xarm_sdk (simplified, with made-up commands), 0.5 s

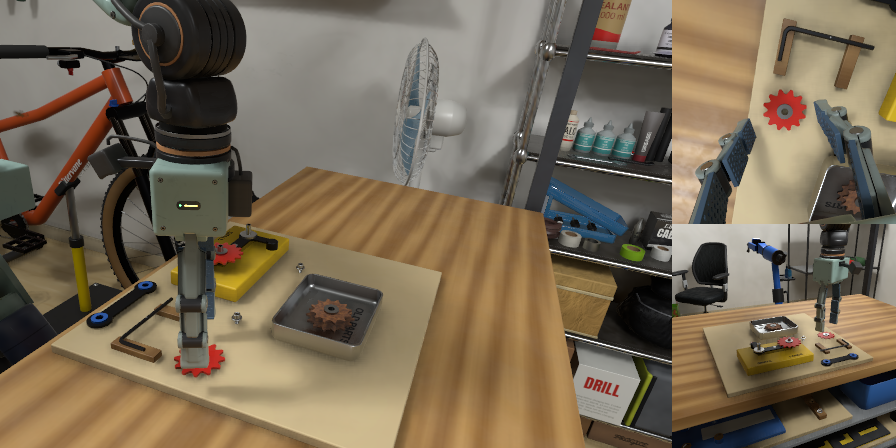R 585 -63 63, 1 -1 -100, -46 89 -1, 69. Base. Camera 825 -412 372, -26 88 -41, 94 33 10
arm.set_servo_cartesian([585.0, -63.1, 62.6, -179.6, 0.1, -152.3])
arm.set_gripper_position(424)
base.move(0.0, 0.0, 0.0)

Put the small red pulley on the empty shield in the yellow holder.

arm.set_servo_cartesian([584.1, -62.1, 44.0, -179.6, 0.0, -152.4])
arm.set_gripper_position(399)
base.move(-0.1, 0.0, 0.0)
